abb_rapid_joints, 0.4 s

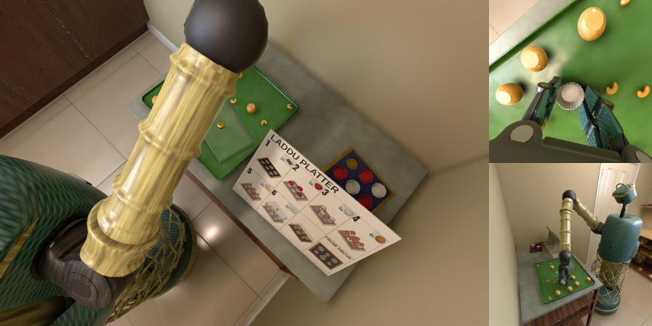R joints 131 12 25 106 135 39 27, 724 -98 33, 1 0 -100, 35 -94 0, 44. Torso joints 600. Base. Camera 225 -447 930, 27 8 -96, 42 -91 4
MoveAbsJ [131.0,12.2,25.4,105.6,134.5,38.8,26.6], vmax, fine, tool0;
g_MoveTo 44.3;
Set_torso [599.7];
Set_base [0.0,0.0,0.0];

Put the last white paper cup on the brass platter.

MoveAbsJ [133.5,13.6,25.7,106.2,135.5,40.9,25.3], vmax, fine, tool0;
g_MoveTo 41.8;
